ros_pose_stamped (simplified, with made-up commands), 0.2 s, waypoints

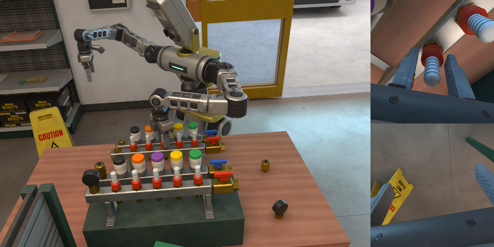R 321 -440 1099, 0 0 -100, 65 76 0, 110. L 408 182 989, 0 0 -100, 26 97 0, 36. Base. Camera 1109 989 1759, -61 -58 -54, -67 74 -5
right_pose: {position: {x: 0.3208, y: -0.4399, z: 1.0990}, orientation: {x: -0.344, y: -0.939, z: -0.002, w: 0.000}}
right_gripper: {position: 0.1100}
left_pose: {position: {x: 0.4077, y: 0.1819, z: 0.9888}, orientation: {x: -0.131, y: -0.991, z: 0.002, w: 0.001}}
left_gripper: {position: 0.0363}
base: {forward: 0.0000, left: 0.0000, turn_left: 0.000}

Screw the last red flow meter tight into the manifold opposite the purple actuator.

right_pose: {position: {x: 0.3207, y: -0.4399, z: 1.0984}, orientation: {x: -0.344, y: -0.939, z: -0.001, w: 0.000}}
left_pose: {position: {x: 0.4075, y: 0.1819, z: 0.9880}, orientation: {x: 0.095, y: -0.995, z: 0.001, w: 0.000}}
